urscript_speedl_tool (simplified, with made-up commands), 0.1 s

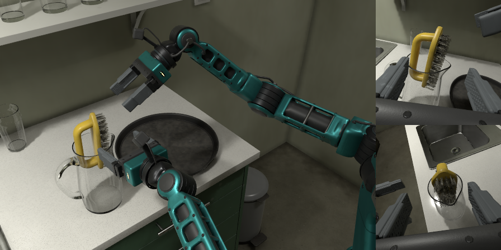R -162 478 764, -73 55 -41, -46 6 89, 86. L -158 546 655, -65 12 75, 76 0 66, 86. Camera 805, 0 60 80, 100 0 0

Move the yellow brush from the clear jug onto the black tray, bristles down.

right: speedl(in_tool([0.001, 0.002, 0.005, 0.00, 0.00, 0.00]), a=5)
right: rq_move(22)
left: speedl(in_tool([0.000, 0.000, 0.000, 0.00, 0.00, 0.00]), a=5)
left: rq_move(22)
